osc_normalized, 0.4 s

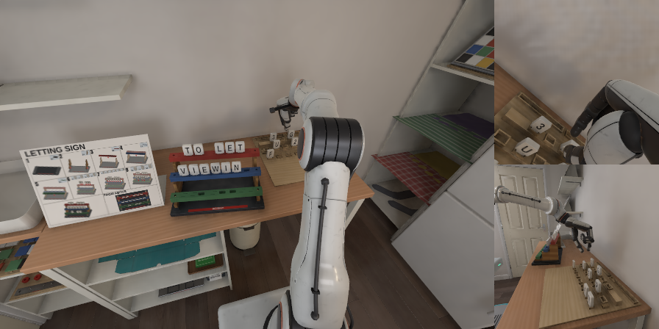R 826 -256 174, 14 -20 -97, 99 -2 15, 5, tips 21 47 177, 22 86 178, 9 61 105, -14 57 94, -30 56 84. Base. Camera 24 136 677, 73 -18 -66, -23 -97 0

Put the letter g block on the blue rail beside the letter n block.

[0.301, -0.384, -0.226, 0.001, 0.002, 0.035, 0.92, 0.000, -0.008, 0.000, 0.000, 0.000, 0.000, 0.000, 0.000, 0.000, 0.000, 0.000, 0.000, 0.000, 0.000, 0.000, 0.000, 0.000, 0.000]
